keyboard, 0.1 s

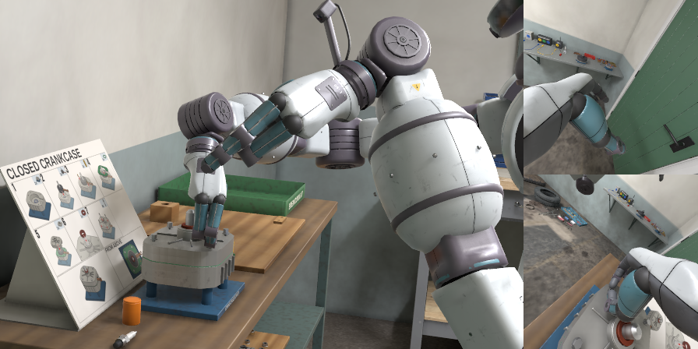R -71 395 1474, 0 100 0, 2 0 -100, 0, tips 24 44 134, 27 70 136, 9 54 92. L -34 149 997, -78 61 14, 14 -4 99, 68, tips 21 2 153, 21 -118 155, 9 -54 93. Base. Camera 1380, 1 17 99, 100 -7 0

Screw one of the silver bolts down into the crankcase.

R> w1 e9 thumb 1 0 -3 index 1 -5 -3 middle 0 0 -1 L> x1
